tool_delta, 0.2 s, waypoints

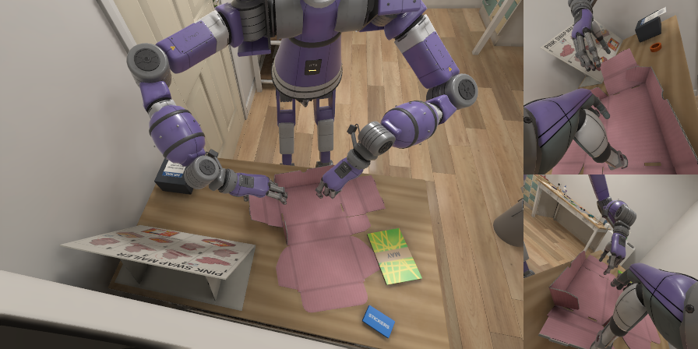R -61 693 357, 20 98 1, 98 -20 -2, 96, tips 15 -12 123, 21 104 125, 4 107 125, -12 107 121. L 149 745 396, 2 100 -1, 87 -1 49, 46, tips 15 -4 125, 15 -87 122, 6 -43 75, -10 -40 66. Base. Camera 828, -8 84 53, 100 10 0

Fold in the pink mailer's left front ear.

R514586535525499501500t500500500i500502500m500500500r500500500 L535558495510500468482t500488482i501513485m500500500r500500500 B500500500
